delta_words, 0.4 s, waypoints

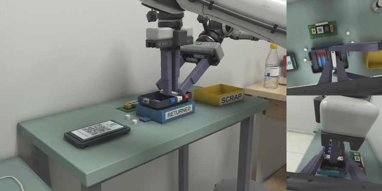R 71 184 774, -63 57 -53, -64 0 77, 73. L 68 192 769, 0 100 0, 76 0 64, 13. Base. Camera 257, -1 26 97, 100 3 0

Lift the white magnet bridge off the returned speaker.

R right 1 down 7 tipaway 1 tipright 1 L up 9 away 1 tipaway 0 close 13 B500500500
